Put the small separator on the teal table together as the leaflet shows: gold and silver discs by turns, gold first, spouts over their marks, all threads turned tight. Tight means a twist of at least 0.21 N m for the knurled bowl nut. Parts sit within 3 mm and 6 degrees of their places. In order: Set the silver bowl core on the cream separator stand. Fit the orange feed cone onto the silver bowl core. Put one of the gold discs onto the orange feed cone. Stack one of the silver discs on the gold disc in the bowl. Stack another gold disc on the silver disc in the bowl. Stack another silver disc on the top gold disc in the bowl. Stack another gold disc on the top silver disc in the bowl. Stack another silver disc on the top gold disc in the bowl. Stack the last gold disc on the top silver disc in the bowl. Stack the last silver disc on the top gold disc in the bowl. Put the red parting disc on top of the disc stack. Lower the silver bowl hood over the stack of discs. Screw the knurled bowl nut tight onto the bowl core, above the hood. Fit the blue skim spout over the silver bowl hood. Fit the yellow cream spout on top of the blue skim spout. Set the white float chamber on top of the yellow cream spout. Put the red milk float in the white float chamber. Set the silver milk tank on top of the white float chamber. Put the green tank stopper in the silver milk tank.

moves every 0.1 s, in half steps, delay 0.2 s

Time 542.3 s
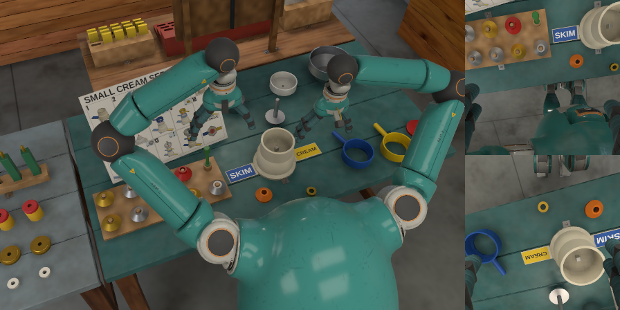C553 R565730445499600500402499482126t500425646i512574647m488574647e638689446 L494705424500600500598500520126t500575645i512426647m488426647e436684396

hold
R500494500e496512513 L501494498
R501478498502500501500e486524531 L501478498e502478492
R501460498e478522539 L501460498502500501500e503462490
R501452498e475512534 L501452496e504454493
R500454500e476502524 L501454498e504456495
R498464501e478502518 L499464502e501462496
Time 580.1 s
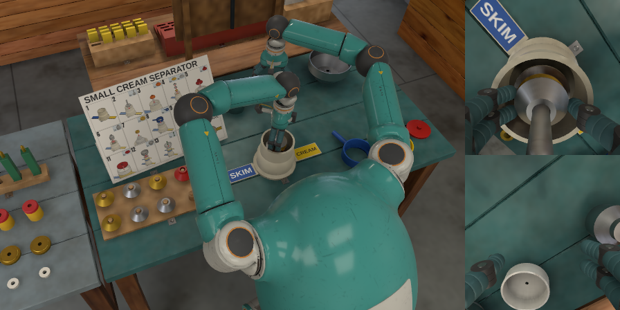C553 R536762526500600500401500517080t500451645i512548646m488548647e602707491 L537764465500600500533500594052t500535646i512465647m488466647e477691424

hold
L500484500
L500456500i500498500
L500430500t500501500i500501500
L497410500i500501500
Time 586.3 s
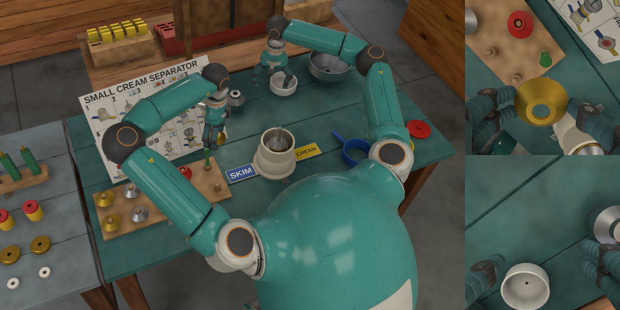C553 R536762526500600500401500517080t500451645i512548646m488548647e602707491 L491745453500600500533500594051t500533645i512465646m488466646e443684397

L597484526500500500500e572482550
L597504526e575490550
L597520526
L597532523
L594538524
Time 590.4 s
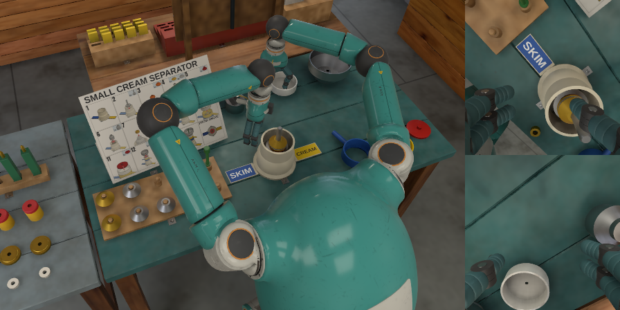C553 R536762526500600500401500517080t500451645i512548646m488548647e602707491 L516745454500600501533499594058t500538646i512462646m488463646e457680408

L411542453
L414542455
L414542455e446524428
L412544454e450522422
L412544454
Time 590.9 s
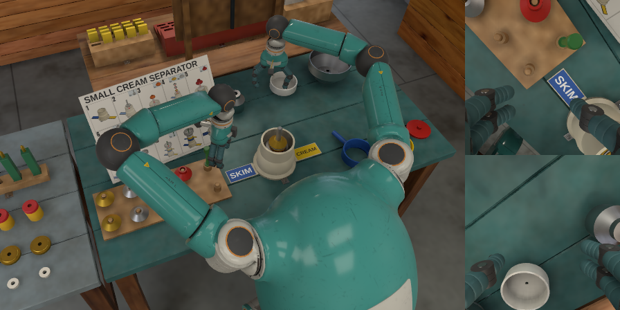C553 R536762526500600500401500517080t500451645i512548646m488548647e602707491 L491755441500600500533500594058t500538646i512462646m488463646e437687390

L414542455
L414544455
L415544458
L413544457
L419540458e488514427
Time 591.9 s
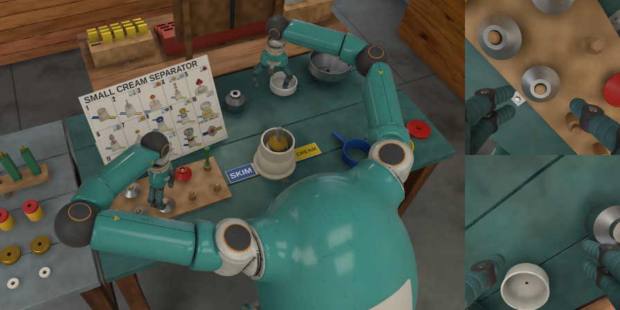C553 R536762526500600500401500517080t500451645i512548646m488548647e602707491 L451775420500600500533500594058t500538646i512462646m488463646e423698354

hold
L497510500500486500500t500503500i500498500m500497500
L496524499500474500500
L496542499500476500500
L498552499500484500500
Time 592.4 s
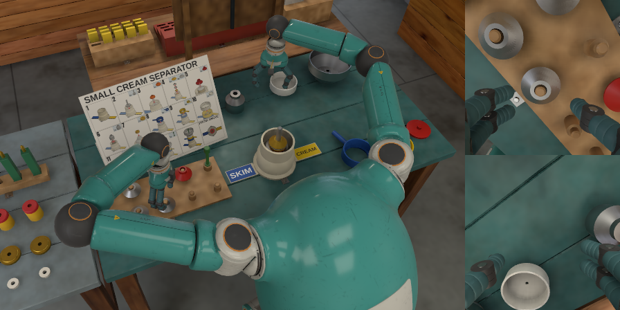C553 R536762526500600500401500517080t500451645i512548646m488548647e602707491 L451777420500600500526500596060t500539646i512462646m488462646e422698354

L500546500500492500500
L500532500
L500516500
L500506500
hold
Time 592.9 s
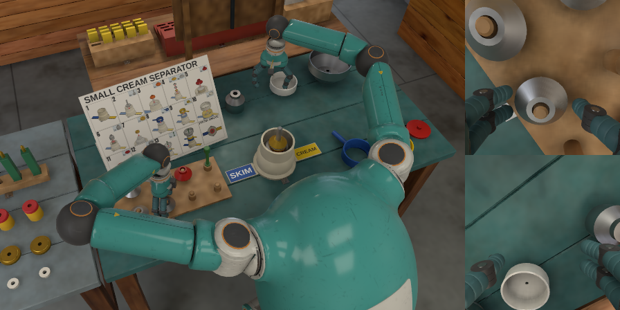C553 R536762526500600500401500517080t500451645i512548646m488548647e602707491 L450788420500600500517500599062t500540646i512461646m488461646e422702357

hold
Lt500496500i500504500m500504500
Li500502500m500502500
Lt500496500i500503500m500503500
Lt500497500i500503500m500503500
Lt500495500i500505500m500505500
Lt500495500i500505500m500505500
Lt500500499i500500501m500501500
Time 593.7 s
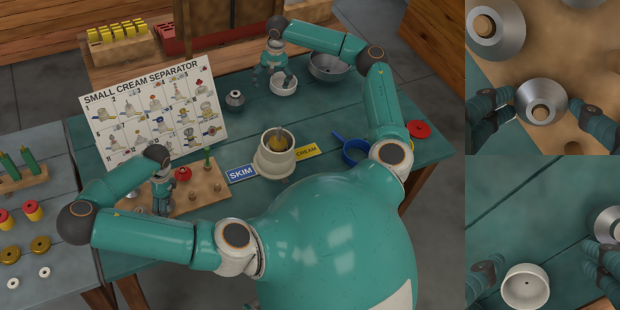C553 R536762526500600500401500517080t500451645i512548646m488548647e602707491 L450788420500600500517500599053t500535646i512465646m488465646e421703357

Lt500497499i500502500m500502500
Lt500493498i500505499m500504499
Lt500492499
L500496500i500505499m500505499
L500474500i500505499
L506452502
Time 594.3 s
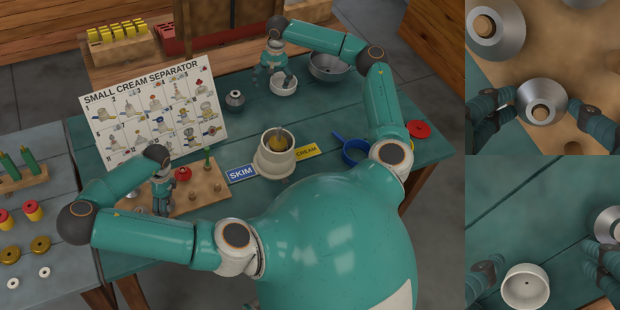C553 R536762526500600500401500517080t500451645i512548646m488548647e602707491 L450788420500600500517500599051t500534645i512466647m488466646e421703357

L534444517
L564444534e511472550
L583450543e518472575
L589456547e522474582
L589458547e529474586
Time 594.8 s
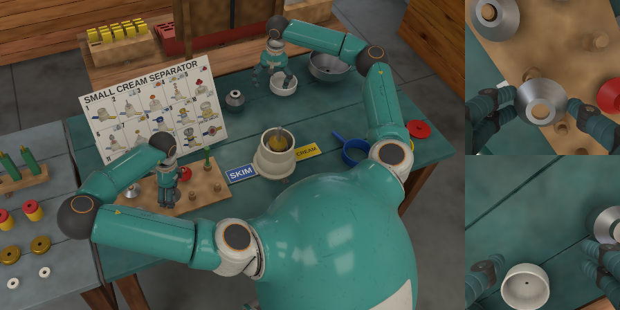C553 R536762526500600500401500517080t500451645i512548646m488548647e602707491 L458776423500600500517500599051t500534645i512466646m488466646e423698361

L589458547e536470583
L590458546
L590458546
L588460546
L588458546
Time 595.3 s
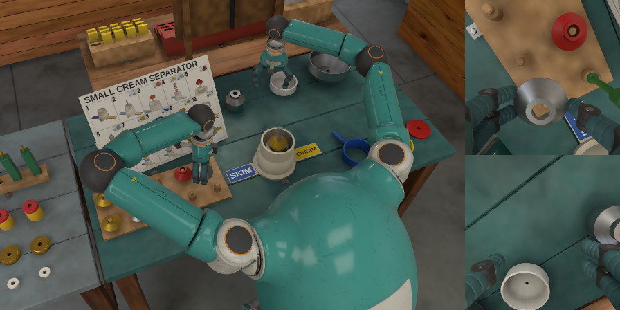C553 R536762526500600500401500517080t500451645i512548646m488548647e602707491 L482764436500600500517500599051t500534645i512466646m488466646e432691384

L589458547
L591458549e573472563
L592458547
L590458546
L589460547
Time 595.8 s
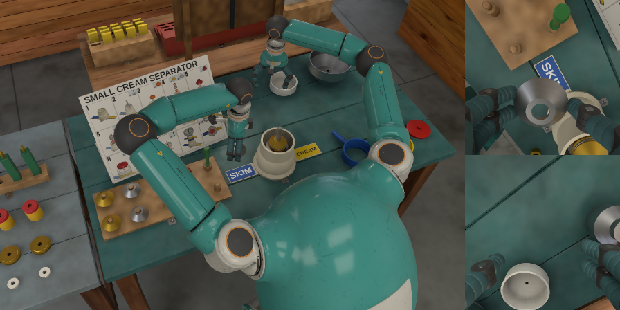C553 R536762526500600500401500517080t500451645i512548646m488548647e602707491 L504754448500600500517500599051t500534645i512466646m488466646e449684404

L589464547
L586484545
L576506538
L544510525
hold
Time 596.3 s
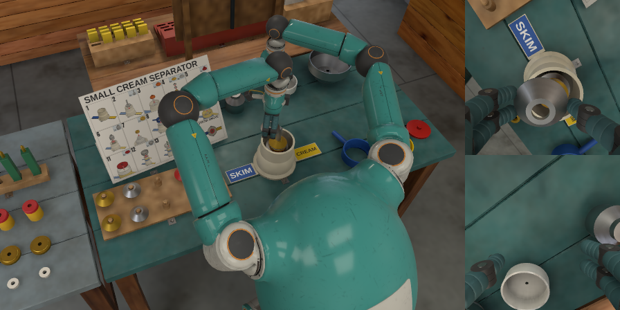C553 R536762526500600500401500517080t500451645i512548646m488548647e602707491 L532743462500600500517500599051t500534645i512466646m488466646e472681418

L500500500
hold
L500504500
L500518500
L500536500
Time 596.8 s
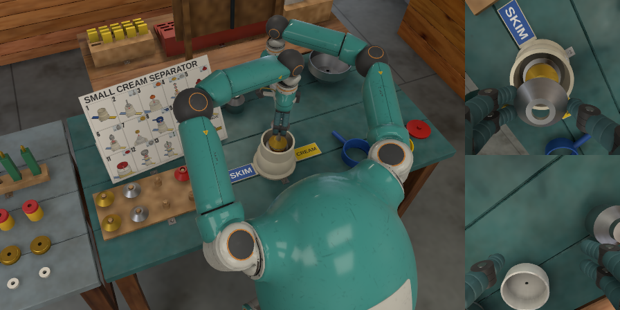C553 R536762526500600500401500517080t500451645i512548646m488548647e602707491 L537745465500600500517500599051t500534645i512466646m488466646e478683421

L500540500
L498538499e499508504
L500546500
L501556498
L500550500
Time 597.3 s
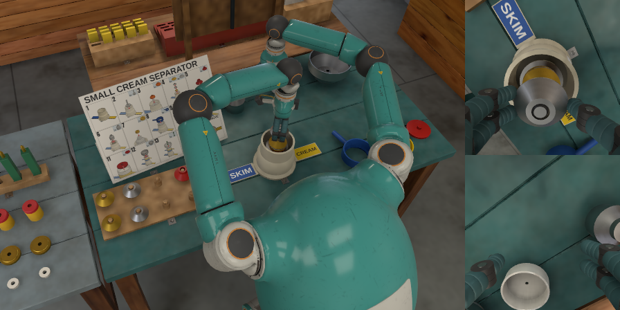C553 R536762526500600500401500517080t500451645i512548646m488548647e602707491 L537753465500600500517500599051t500534645i512466646m488466646e477686422

L499532502
L500518500
hold
hold
hold
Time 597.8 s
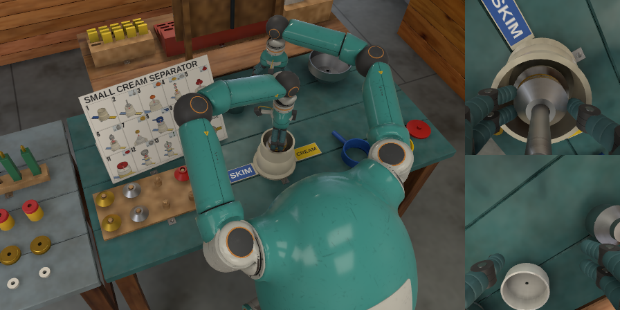C553 R536762526500600500401500517080t500451645i512548646m488548647e602707491 L537764466500600500517500599051t500534645i512466646m488466646e477690424

Lt500497500i500503500m500502500
Lt500499500i500501500m500501500
Lt500501500i500498500m500498500
Lt500502500i500497500m500497500
hold
Lt500502500
L500484500
L500456500
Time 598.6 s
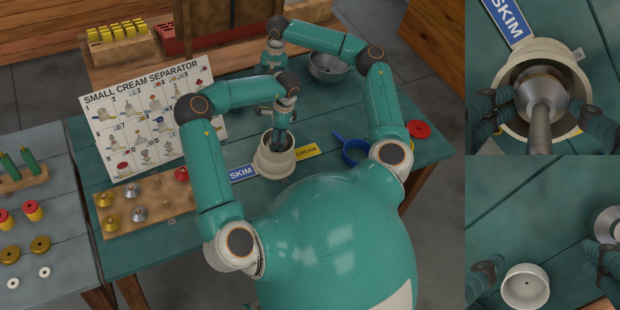C553 R536762526500600500401500517080t500451645i512548646m488548647e602707491 L537764465500600500517500599056t500536645i512463647m488463646e477690424

L500428500t500501500
L497410500
L481422491
L450458476
L423492464
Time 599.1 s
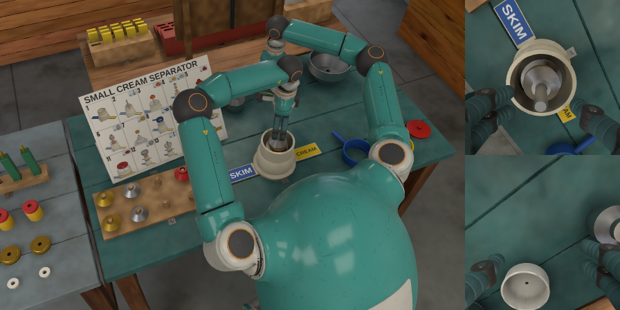C553 R536762526500600500401500517080t500451645i512548646m488548647e602707491 L537747465500600500517499599058t500538645i512463647m488463646e477684421

L409514456
L404524452e413504447
L404526452e416506442
L405526453e421510438
L404524452
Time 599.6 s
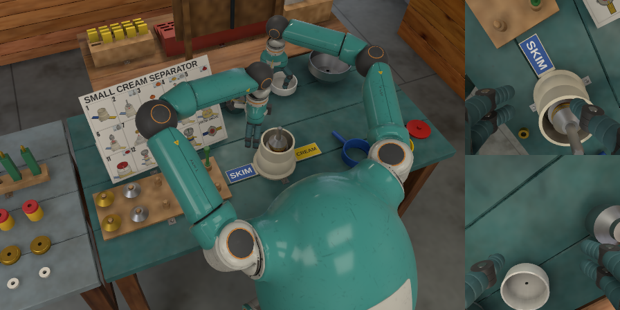C553 R536762526500600500401500517080t500451645i512548646m488548647e602707491 L515748454500600501517499599058t500538645i512463647m488463646e458682410

L404528452
L405524453
L405526453
L404526452e449516414
L404526452
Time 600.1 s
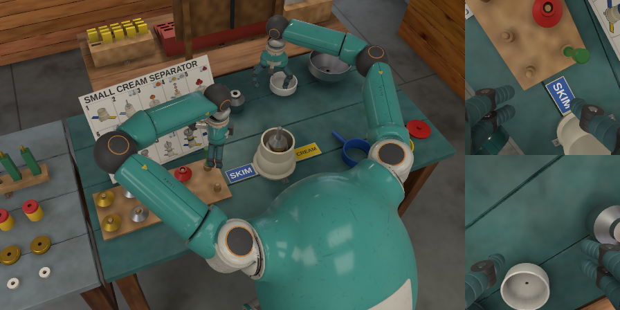C553 R536762526500600500401500517080t500451645i512548646m488548647e602707491 L491754442500600500517500599058t500538645i512463647m488463646e438687391

L404524452500498500500
L405524453
L402526454
L404526455
L405526453
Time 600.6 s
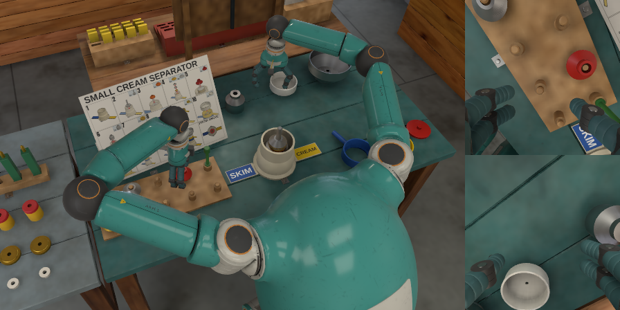C553 R536762526500600500401500517080t500451645i512548646m488548647e602707491 L462762428501600500516499599058t500538645i512463647m488463646e425693366

L404524452
L402524454
L404526455
L405526453
L405524453
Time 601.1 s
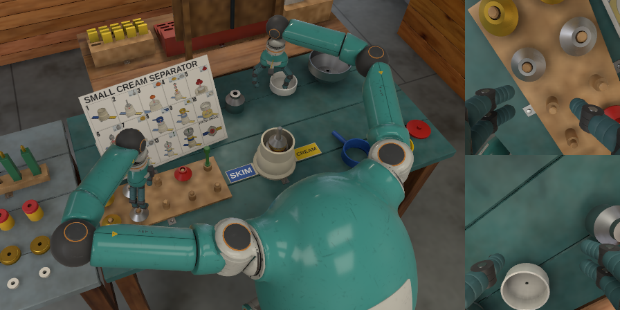C553 R536762526500600500401500517080t500451645i512548646m488548647e602707491 L435769415501600500516500599058t500538645i512463647m488463646e423699344

L405524453
L425520463
L466510485
L494502498
hold
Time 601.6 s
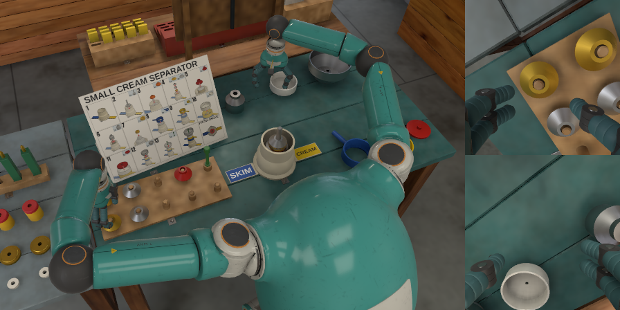C553 R536762526500600500401500517080t500451645i512548646m488548647e602707491 L412775403501600500516500599058t500538645i512463647m488463646e424702332

hold
L495538496t500503500i500498500m500497500
L492572494e496504512
L495566496
L499538502
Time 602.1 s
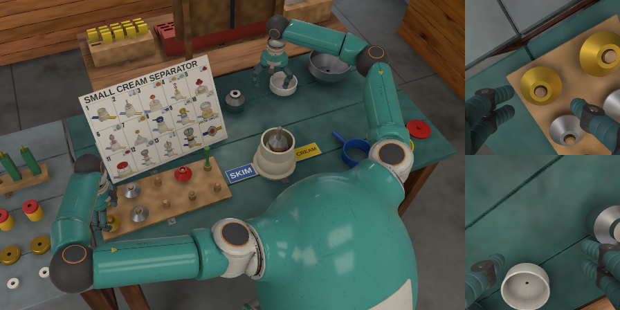C553 R536762526500600500401500517080t500451645i512548646m488548647e602707491 L412778403500600500516500599059t500538645i512462647m488463646e424702332

L501520498
L500504500502500501500
hold
hold
Lt500496500i500504500m500504500
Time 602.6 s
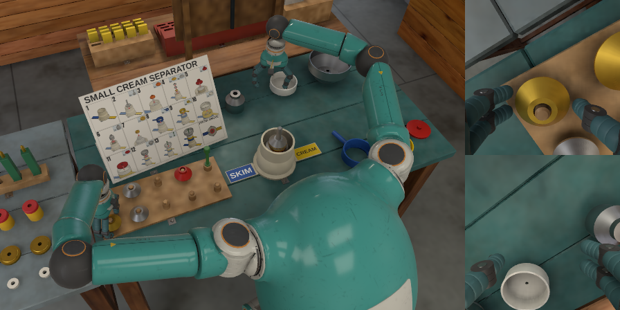C553 R536762526500600500401500517080t500451645i512548646m488548647e602707491 L411788403500600500516500599063t500541645i512461647m488461646e423703334

Lt500490500i500505500m500511500
Lt500495500i500505500m500510500
Lt500495500i500505500m500505500
Lt500499500i500501500m500501500
Lt500494499i500502500m500502500
L500496500t500492498i500504499m500504499
L500478500m500505499
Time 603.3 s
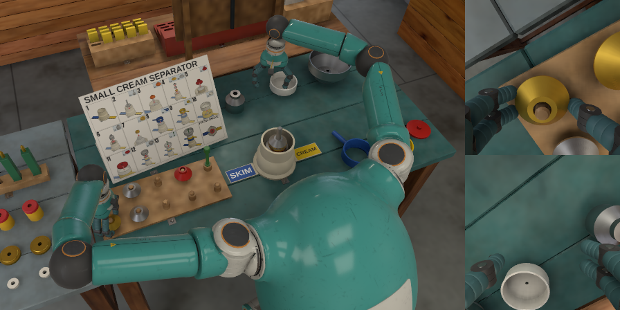C553 R536762526500600500401500517080t500451645i512548646m488548647e602707491 L411788403500600500516500599052t500535646i512466647m488467647e424703334

L505456504t500493499i500505499m500506499
L531448515
L562452530
L582462540
L588468542
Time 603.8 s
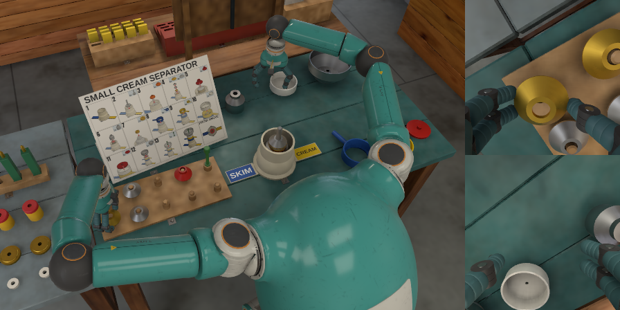C553 R536762526500600500401500517080t500451645i512548646m488548647e602707491 L414780404500600501516499599050t500534645i512465647m488467647e424702333

L590470543
L591470544e497484559
L590472543e500480564
L590472543
L590472543
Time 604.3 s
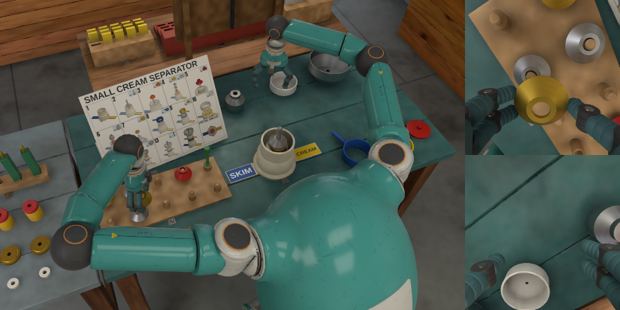C553 R536762526500600500401500517080t500451645i512548646m488548647e602707491 L438771416500600500516500599050t500534645i512465646m488467647e423699344

L589470545
L591472544
L590472543e523476584
L590472543e530472584
L590470546e536472583
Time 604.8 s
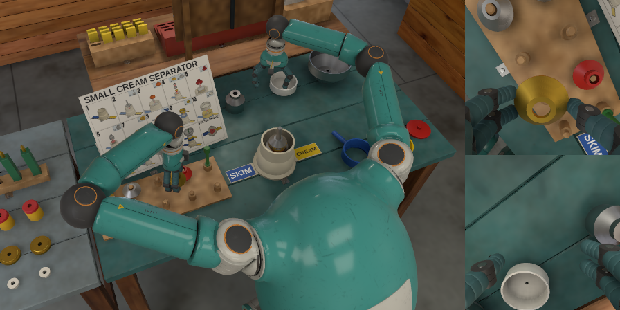C553 R536762526500600500401500517080t500451645i512548646m488548647e602707491 L463763428500600500516500599050t500534645i512465646m488467647e425694365

L590472546e543476583
L590472543e550480584
L591470544e555476577
L590470543
L590472543
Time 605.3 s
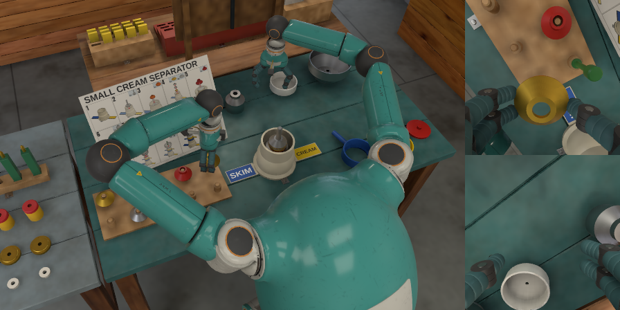C553 R536762526500600500401500517080t500451645i512548646m488548647e602707491 L488755440500600500516500599050t500534645i512465646m488467647e436687388

L589472545
L590472546
L590472543
L591472544e584486551
L589478545500500500500e586488545
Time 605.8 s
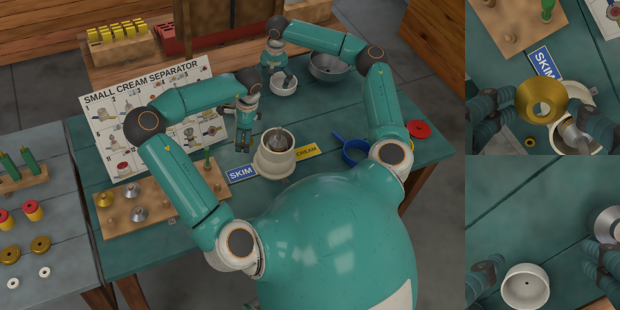C553 R536762526500600500401500517080t500451645i512548646m488548647e602707491 L512747453500600500516500599050t500534645i512465646m488467647e454682407

L584498541e581504544
L576516535e573512538
L544518522
hold
hold
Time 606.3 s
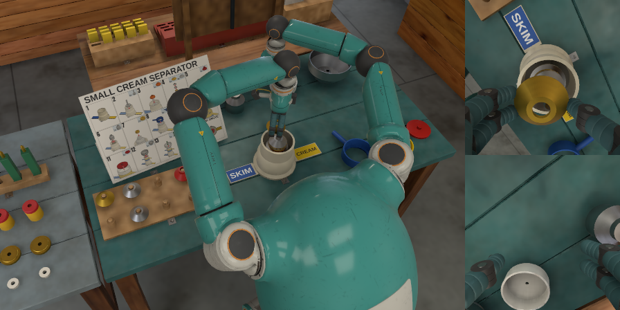C553 R536762526500600500401500517080t500451645i512548646m488548647e602707491 L536745464499600500516500599050t500534645i512465646m488467647e477682420

hold
L500518500
L502536501
L502540501
L500536500
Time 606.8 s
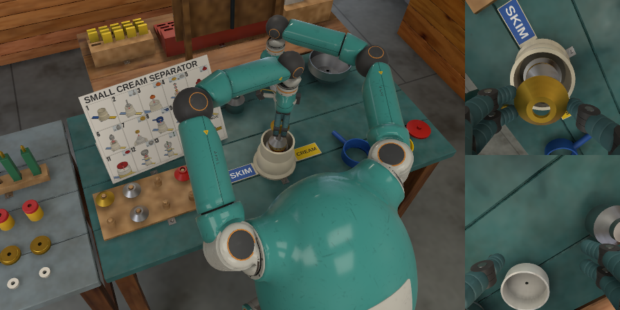C553 R536762526500600500401500517080t500451645i512548646m488548647e602707491 L538747465500600501516499599050t500534645i512465646m488467647e478683421

L500542500
L500550500
L500544500
L500530500
L498516499
